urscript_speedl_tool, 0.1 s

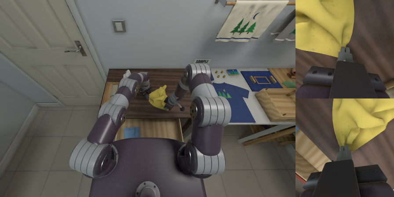R 143 815 437, -22 97 12, 48 0 88, 2. L -5 832 545, 11 99 -12, -79 1 -61, 2. Base. Head 0 57. Camera 1627, 0 84 54, 100 0 0

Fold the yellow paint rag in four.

speedl(in_tool([0.003, 0.008, -0.012, 0.00, 0.00, 0.00]), a=5) # right
rq_move(255) # right
speedl(in_tool([0.004, -0.001, -0.029, 0.00, 0.04, -0.09]), a=5) # left
rq_move(247) # left
set_base([0.000, 0.000, 0.00])
set_head([0.00, 0.00])
